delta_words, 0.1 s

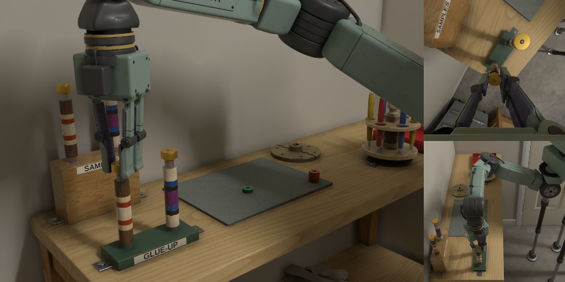R -132 223 623, 0 100 0, 94 0 -35, 22. Camera 374, -1 30 95, 100 2 0

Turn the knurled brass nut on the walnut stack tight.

R near 1 cw 27 close 22
